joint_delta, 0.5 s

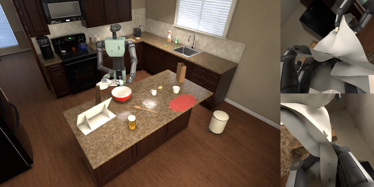R joints 16 7 -50 94 60 -20 15, 678 -99 1151, 98 -19 -1, -4 -25 97, 0, tips 0 -19 142, 23 -5 144, 0 -1 147, -23 -4 144. L joints 65 15 -62 28 -49 53 57, 746 17 1148, 22 -97 -9, -56 -5 -83, 0, tips 0 8 143, 23 -78 145, 0 -3 146, -23 -78 145. Torso joints 927. Base. Camera 2543 367 2303, -81 1 -59, 1 100 0

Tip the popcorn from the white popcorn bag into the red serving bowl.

R500500500499500501500499t500507498i500497499m500492496r500496498 L476530488590581468334500t500476485i500500500m500537472r500500500 B500500500
